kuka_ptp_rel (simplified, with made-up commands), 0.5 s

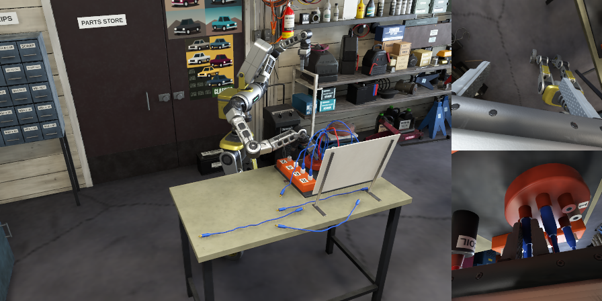R joints 48 36 -49 97 55 -73 5, 539 -131 115, 41 33 -85, -64 77 0, 14. L joints -4 133 34 84 135 -115 19, 322 361 520, 0 0 -100, 0 -100 0, 110. Torso joints 479. Base. Camera 904 -2089 1151, -39 80 -45, 91 42 -4

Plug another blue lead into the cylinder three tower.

R: PTP_REL {A1 0.74, A2 0.68, A3 0.97, A4 3.36, A5 -0.11, A6 -0.88, A7 1.46}
R: GRIP(0.0)
L: PTP_REL {A1 0.78, A2 -0.51, A3 -0.10, A4 0.62, A5 -0.08, A6 -0.21, A7 0.25}
